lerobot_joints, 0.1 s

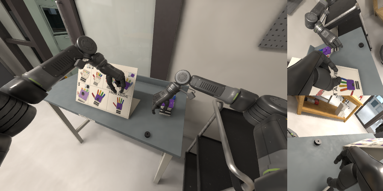R joints 95 56 -85 94 119 -71 -57, 479 -207 63, 1 0 -100, -3 100 0, 26, tips 15 18 125, 15 75 125, 6 43 74, -10 40 66, -22 39 60. L joints 102 13 -72 54 115 -89 -57, 560 2 182, 0 0 -100, 23 97 0, 5, tips 15 -32 125, 16 -62 126, 6 -44 74, -10 -40 66, -21 -40 60. Torso joints 215. Base. Head -14 32. Camera 142 -23 473, 76 -20 -62, -24 -97 3
{"right_j1.pos": 94.6, "right_j2.pos": 55.7, "right_j3.pos": -85.0, "right_j4.pos": 94.4, "right_j5.pos": 119.2, "right_j6.pos": -71.2, "right_j7.pos": -57.2, "right_grip.pos": 27, "right_thumb_x.pos": 14.7, "right_thumb_y.pos": 18.5, "right_thumb_z.pos": 124.6, "right_index_x.pos": 14.9, "right_index_y.pos": 75.2, "right_index_z.pos": 125.1, "right_middle_x.pos": 6.4, "right_middle_y.pos": 43.3, "right_middle_z.pos": 74.2, "right_ring_x.pos": -10.0, "right_ring_y.pos": 40.3, "right_ring_z.pos": 66.0, "right_little_x.pos": -21.6, "right_little_y.pos": 38.8, "right_little_z.pos": 59.6, "left_j1.pos": 102.2, "left_j2.pos": 12.6, "left_j3.pos": -72.1, "left_j4.pos": 54.0, "left_j5.pos": 115.1, "left_j6.pos": -89.1, "left_j7.pos": -57.2, "left_grip.pos": 6, "left_thumb_x.pos": 14.8, "left_thumb_y.pos": -32.4, "left_thumb_z.pos": 124.6, "left_index_x.pos": 15.6, "left_index_y.pos": -61.8, "left_index_z.pos": 125.7, "left_middle_x.pos": 6.3, "left_middle_y.pos": -43.7, "left_middle_z.pos": 74.4, "left_ring_x.pos": -9.9, "left_ring_y.pos": -40.2, "left_ring_z.pos": 66.2, "left_little_x.pos": -21.5, "left_little_y.pos": -39.5, "left_little_z.pos": 59.9, "t1.pos": 214.5, "forward.pos": 0.0, "left.pos": 0.0, "turn_left.pos": 0.0, "pan.pos": -13.8, "tilt.pos": 31.6}

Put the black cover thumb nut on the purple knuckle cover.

{"right_j1.pos": 93.6, "right_j2.pos": 52.4, "right_j3.pos": -83.7, "right_j4.pos": 99.5, "right_j5.pos": 120.8, "right_j6.pos": -74.7, "right_j7.pos": -61.3, "right_grip.pos": 27, "right_thumb_x.pos": 14.8, "right_thumb_y.pos": 18.7, "right_thumb_z.pos": 124.6, "right_index_x.pos": 14.8, "right_index_y.pos": 75.1, "right_index_z.pos": 125.1, "right_middle_x.pos": 6.4, "right_middle_y.pos": 43.4, "right_middle_z.pos": 74.3, "right_ring_x.pos": -10.0, "right_ring_y.pos": 40.3, "right_ring_z.pos": 65.8, "right_little_x.pos": -21.4, "right_little_y.pos": 38.7, "right_little_z.pos": 59.6, "left_j1.pos": 102.2, "left_j2.pos": 12.6, "left_j3.pos": -72.1, "left_j4.pos": 54.0, "left_j5.pos": 115.1, "left_j6.pos": -89.1, "left_j7.pos": -57.2, "left_grip.pos": 6, "left_thumb_x.pos": 15.6, "left_thumb_y.pos": -32.5, "left_thumb_z.pos": 125.0, "left_index_x.pos": 15.5, "left_index_y.pos": -61.8, "left_index_z.pos": 126.0, "left_middle_x.pos": 6.2, "left_middle_y.pos": -43.3, "left_middle_z.pos": 74.0, "left_ring_x.pos": -9.9, "left_ring_y.pos": -40.3, "left_ring_z.pos": 66.2, "left_little_x.pos": -21.2, "left_little_y.pos": -39.5, "left_little_z.pos": 60.0, "t1.pos": 214.4, "forward.pos": -0.2, "left.pos": 0.0, "turn_left.pos": 0.0, "pan.pos": -13.7, "tilt.pos": 31.6}
